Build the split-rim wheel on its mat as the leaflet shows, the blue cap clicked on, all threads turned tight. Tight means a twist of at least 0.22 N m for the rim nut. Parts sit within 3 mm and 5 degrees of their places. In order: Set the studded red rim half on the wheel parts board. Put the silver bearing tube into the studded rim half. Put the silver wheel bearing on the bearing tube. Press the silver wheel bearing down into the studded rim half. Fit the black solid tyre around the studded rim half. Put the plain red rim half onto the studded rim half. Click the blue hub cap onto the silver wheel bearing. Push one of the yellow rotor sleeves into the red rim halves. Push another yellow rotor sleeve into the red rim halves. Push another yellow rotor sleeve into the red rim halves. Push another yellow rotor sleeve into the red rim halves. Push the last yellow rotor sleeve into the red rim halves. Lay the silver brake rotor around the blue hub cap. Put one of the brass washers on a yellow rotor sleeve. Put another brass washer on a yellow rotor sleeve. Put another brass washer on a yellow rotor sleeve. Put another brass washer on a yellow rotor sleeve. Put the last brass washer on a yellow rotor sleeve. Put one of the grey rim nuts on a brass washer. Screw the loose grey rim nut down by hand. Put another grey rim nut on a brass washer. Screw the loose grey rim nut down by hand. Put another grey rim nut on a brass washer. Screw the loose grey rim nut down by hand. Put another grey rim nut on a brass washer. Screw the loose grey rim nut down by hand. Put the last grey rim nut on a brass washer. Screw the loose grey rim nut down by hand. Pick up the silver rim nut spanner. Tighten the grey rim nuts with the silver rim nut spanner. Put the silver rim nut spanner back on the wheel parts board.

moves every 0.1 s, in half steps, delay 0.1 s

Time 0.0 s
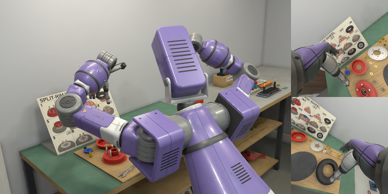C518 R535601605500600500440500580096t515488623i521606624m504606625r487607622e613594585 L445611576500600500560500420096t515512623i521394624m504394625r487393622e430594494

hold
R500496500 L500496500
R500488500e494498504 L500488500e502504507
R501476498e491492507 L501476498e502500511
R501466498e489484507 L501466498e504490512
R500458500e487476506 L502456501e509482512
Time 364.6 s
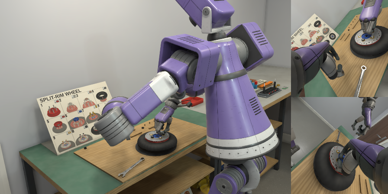C518 R514665586487599498421488440002t517534606i519559608m506544570r490540561e608603624 L473651551500600500524500403008t517470606i518436608m506457574r490460566e473593453

R501502499487596498500t502509496m500500497r500501497
R501502499487602498500
R501502499486606499500m500500497r500501498
R501500499486608499500
R501500499487606498500m500501497r500501498
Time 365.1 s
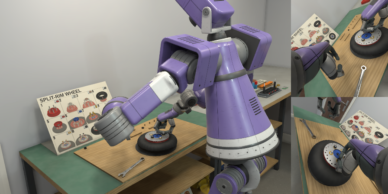C518 R515665587486599497405487527002t516534606i518558609m506544565r490541558e618625598 L473651551500600500524500403008t517470606i518436608m506457574r490460566e473593453

R501500499486608497500e456564367
R501500499487592498500
R500500497494548500500
Rt504510495i502491495r500501500
R499500499501502499500
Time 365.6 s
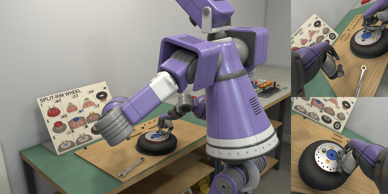C518 R515664587485599497444494582002t515534606i519557608m506545563r490542556e610635577 L473651551500600500524500403008t517470606i518436608m506457574r490460566e473593453

hold
hold
Rt502506497i500495497
Rt500501500i500499500
Rt500499500i500501500
Rt500498500i500502500
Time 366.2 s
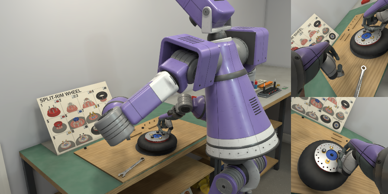C518 R515664586486599498444494583002t516534606i519558609m506545563r490543556e610635577 L473651551500600500524500403008t517470606i518436608m506457574r490460566e473593453

R500502500t500497500i500503500
Rt500494500i499507500m500499504r500498503
Rt501495500i499507499m500500506r500498506
Rt501497500m500500506r500497507
Ri499502500m500500506r500499506
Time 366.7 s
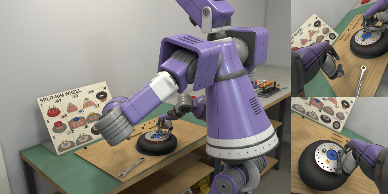C518 R515665586486599498444494583012t517528606i518565608m506544568r490541561e610635577 L473651551500600500524500403008t517470606i518436608m506457574r490460566e473593453

Rm500499505r500499504
R500492500m500499504
R500476500
R492470512r500500501
R479482539500496497500
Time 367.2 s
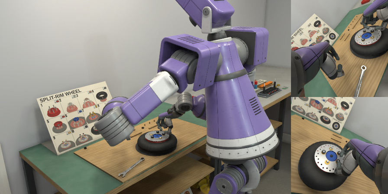C518 R515661587486599498444494583011t517528606i518566608m506543574r490540565e609635577 L473651551500600500524500403008t517470606i518436608m506457574r490460566e473593453

R468496565500494494500
R461510579502492493500e462488554
R457518589502492493500e461484558
R457520589502492493500e461480552
R455518590502492496500
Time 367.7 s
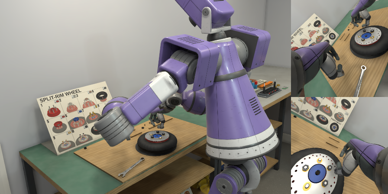C518 R505663608492600498438497579011t517528606i518566608m506543574r490540566e599631590 L473651551500600500524500403008t517470606i518436608m506457574r490460566e473593453

R454520589502492496500
R455522587502492493500
R455520587503492494500
R457520586503492494500
R460522580502492496500
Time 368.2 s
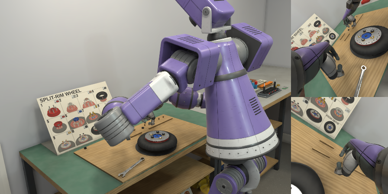C518 R493669631498600499432499574011t517528606i518566608m506543574r490540566e585625600 L473651551500600500524500403008t517470606i518436608m506457574r490460566e473593453

R468524562502494496500
R480528540501496499500
R492526515
R498516504
hold
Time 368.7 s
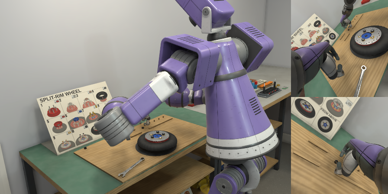C518 R489675641500600499430500572011t517528606i518566608m506543574r490540566e578621603 L473651551500600500524500403008t517470606i518436608m506457574r490460566e473593453

hold
hold
R501504499500494500500
R500506500500488500500
R500508500500486500500
R500508500500486500500
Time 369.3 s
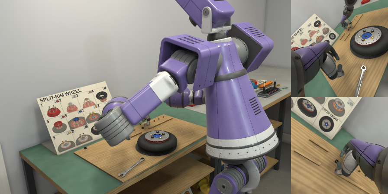C518 R489676641500600500426500568011t517528606i518566608m506543574r490540566e579621603 L473651551500600500524500403008t517470606i518436608m506457574r490460566e473593453

R500510500500486500500
R500512500500490500500
R500518500500494500500
R500520500
hold
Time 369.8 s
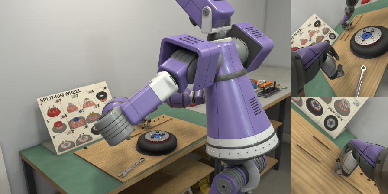C518 R489679641500600500420500561011t517528606i518566608m506543574r490540566e579620604 L473651551500600500524500403008t517470606i518436608m506457574r490460566e473593453

R500504500
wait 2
Rt500503500i500497500
Rt500505500i500495500
Ri500495500
Ri501495500
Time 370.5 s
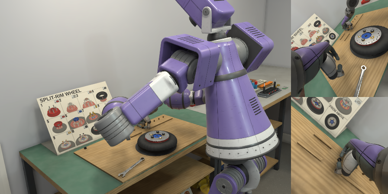C518 R489680640500600500421500561007t518531606i518563608m506543574r490540566e579620604 L473651551500600500524500403008t517470606i518436608m506457574r490460566e473593453

Ri501495500
Rt500502500i501495500
Rt500502500i501495500
Rt500500499i500499499
Rt500502498i500497498m500500498r500501498
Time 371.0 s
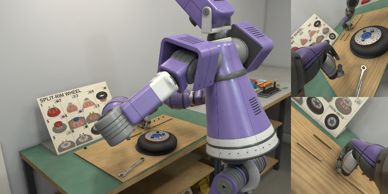C518 R489680641500600500421500561002t518533607i519557609m506543574r490540566e579620604 L473651551500600500524500403008t517470606i518436608m506457574r490460566e473593453

Rm500500497r500500497
R500500500t500503499i500496499m500500497
R500490500t500501500i501497499m500500497r500500497
R500478497m500500497
R502466490500494500500r500501498e516494515
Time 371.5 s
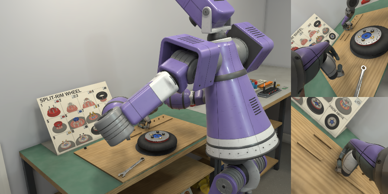C518 R489679640500600500421500561002t518533606i519557608m506543570r490540562e580620604 L473651551500600500524500403008t517470606i518436608m506457574r490460566e473593453

R507464478500486500500m500501499
R513470461500476500500
R519476444500470500500
R524480437499466499500
R522480436499462499500
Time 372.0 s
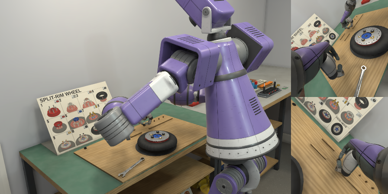C518 R492671631500600500411500545002t518533607i519557608m506544568r490541561e589620607 L473651551500600500524500403008t517470606i518436608m506457574r490460566e473593453

R522480436500462500500t500503498i500496498r500500499
R522480436500462500500t500504498m500500499
R521480434497462500500m500500498r500501498
R522480436497462500500i501495498
R521480434499462499500m500500498r500501498
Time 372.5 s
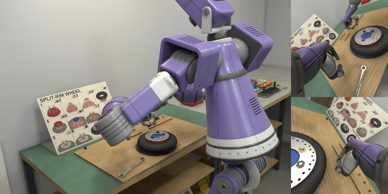C518 R498665614500600500401500512002t518533607i518557608m506544567r490542559e597619610 L473651551500600500524500403008t517470606i518436608m506457574r490460566e473593453

R522480436499464499500
R522480436499464499500m500500498
R522480436500462500500
R521480434500462500500
R522480436497464500500
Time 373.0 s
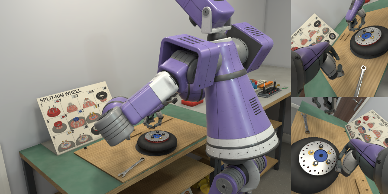C518 R504660597500600501402500478002t518533607i519557609m506544564r490542558e600617612 L473651551500600500524500403008t517470606i518436608m506457574r490460566e473593453

R521480434497462500500
R521482437500464500500
R521498443500466500500m500500501
R518516451499472499500i501496498
R508530471499484499500t499503498i500497498m500500502r500500501
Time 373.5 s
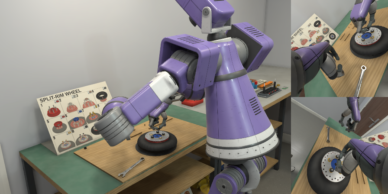C518 R510657580500600501415500448002t518533607i519557609m506544565r490542558e600617613 L473651551500600500524500403008t517470606i518436608m506457574r490460566e473593453

R503532489t500503498m500500502r500499502
R501522499500498500500m500500502
R500508500
hold
R500500500
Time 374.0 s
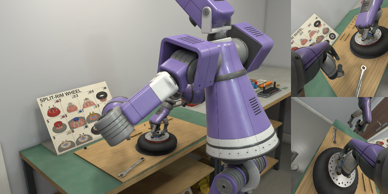C518 R510662578500600500417500444002t518534606i518557609m506544567r490541560e600618612 L473651551500600500524500403008t517470606i518436608m506457574r490460566e473593453

hold
R500500500496500498500
R499498501490500495500
R499498501489500494500
R499500501489500494500
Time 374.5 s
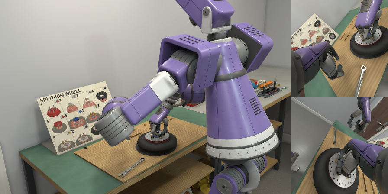C518 R510662578502600496417500444002t518534606i518557609m506544567r490541560e599617612 L473651551500600500524500403008t517470606i518436608m506457574r490460566e473593453

R499500501488500492500
R499500501488500492500
R499498501488500492500
R500498500488500492500
R500498500488500492500
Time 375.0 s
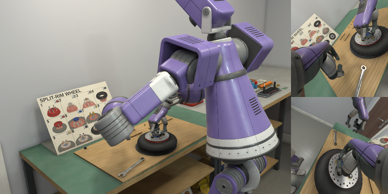C518 R510662577509598485417499444002t518534606i518557609m506544567r490541560e597617612 L473651551500600500524500403008t517470606i518436608m506457574r490460566e473593453

R497500500488500492500
R499500501488500492500
R499500501489500494500
R500502500490500495500
R500504500493500495500
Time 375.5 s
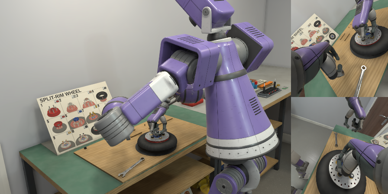C518 R510662577515596475417498444002t518534606i518557609m506544567r490541560e595617612 L473651551500600500524500403008t517470606i518436608m506457574r490460566e473593453

R500508500494500497500
R500510500
hold
hold
hold
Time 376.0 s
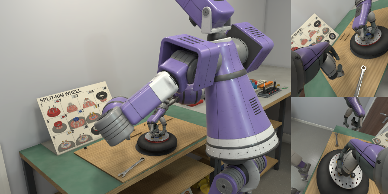C518 R510663577517594471417497444002t518534606i518557609m506544567r490541560e594617612 L473651551500600500524500403008t517470606i518436608m506457574r490460566e473593453

R500500500505522493500t500503499i501495498
R500502500509548486500t500504498i501494497
R500502500515576478500t500505498m500500498r500501498
R501502501517594471500t500506497i501493496m500500497
R501502501518604470500t500507496r500501497
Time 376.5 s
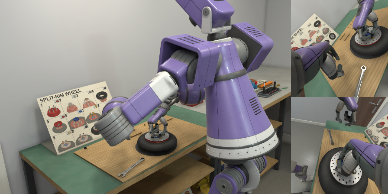C518 R510663577517595472403512481002t518533607i518557608m506544566r490542559e599620609 L473651551500600500524500403008t517470606i518436608m506457574r490460566e473593453

R501502501518606470500t501508495i502492496m500501498
R501502501520606468500t501510494r500501498
R500500500518602470500m500501499
R499500499512566481500
R499500499506526492500i500493497m500500499
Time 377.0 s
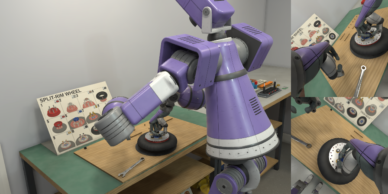C518 R511664578516594471432532566003t517533608i520556607m506545563r490543556e591628596 L473651551500600500524500403008t517470606i518436608m506457574r490460566e473593453

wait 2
Rt502507496i501496498
Rt500502499i500498500
Rt500499500i500501500
Rt500498500
Rt500498500i500503500
